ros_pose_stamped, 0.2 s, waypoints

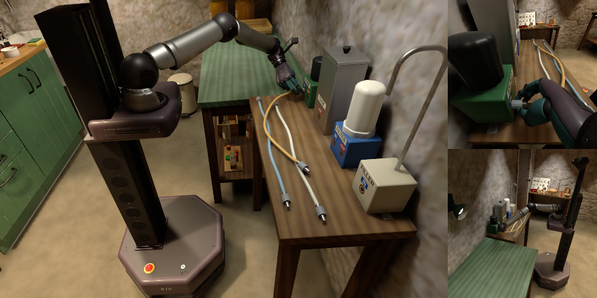R 648 302 849, 60 -18 -78, -28 -96 0, 11, tips 13 39 122, 28 65 126, 7 65 126, -10 43 56, -22 42 51. Base. Camera 332 -790 1402, -3 78 -62, 100 -2 -7
pose: {position: {x: 0.6476, y: 0.3016, z: 0.8491}, orientation: {x: 0.934, y: -0.133, z: 0.327, w: 0.049}}
gripper: {position: 0.0107}
thumb: {thumb_x: 0.0126, thumb_y: 0.0391, thumb_z: 0.1224}
index: {index_x: 0.0278, index_y: 0.0647, index_z: 0.1263}
middle: {middle_x: 0.0066, middle_y: 0.0649, middle_z: 0.1262}
ring: {ring_x: -0.0105, ring_y: 0.0433, ring_z: 0.0557}
little: {little_x: -0.0222, little_y: 0.0419, little_z: 0.0511}
base: {forward: 0.0000, left: 0.0000, turn_left: 0.000}

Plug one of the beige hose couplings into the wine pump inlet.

pose: {position: {x: 0.6485, y: 0.3028, z: 0.8489}, orientation: {x: 0.935, y: -0.130, z: 0.326, w: 0.047}}
gripper: {position: 0.0000}
thumb: {thumb_x: 0.0166, thumb_y: 0.0441, thumb_z: 0.1194}
index: {index_x: 0.0237, index_y: 0.0567, index_z: 0.1223}
middle: {middle_x: 0.0056, middle_y: 0.0579, middle_z: 0.1222}
ring: {ring_x: -0.0105, ring_y: 0.0403, ring_z: 0.0617}
little: {little_x: -0.0212, little_y: 0.0409, little_z: 0.0541}
base: {forward: 0.0000, left: -0.0001, turn_left: 0.000}
